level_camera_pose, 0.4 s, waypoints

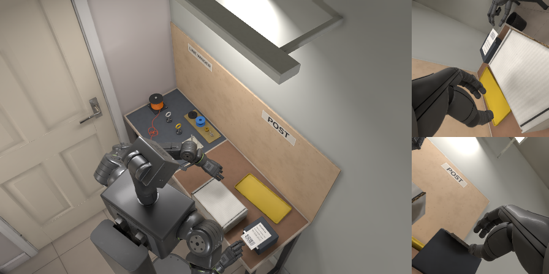R 137 1557 556, 78 31 54, 26 -95 18, 19, tips 13 24 104, 20 56 105, 5 55 105, -8 34 55, -18 33 50. L 36 1467 857, 35 90 26, -71 8 70, 30, tips 13 -18 104, 20 -60 105, 5 -60 105, -8 -34 56, -18 -33 50. Base. Camera 1644, -1 81 59, 100 1 0
R534889389578531554526405518019t500500500i500500500m500500500r500500500l500500500 L509867464535590526429508570030t500500500i500500500m500500500r500500500l500500500 B500500500

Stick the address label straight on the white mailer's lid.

R542893394578531554526405518009t500509497i500496499m500496499r500500499l500500499 L509867464535590525429508570030t500501501r500499499l500501500
